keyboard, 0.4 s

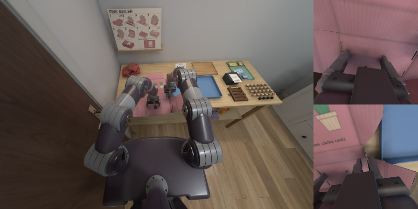R 107 769 566, -1 100 0, 99 0 11, 25. L -30 806 484, 0 100 6, 100 0 6, 93. Base. Camera 1622, 0 85 52, 100 0 0

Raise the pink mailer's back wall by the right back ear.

R> d1 x6
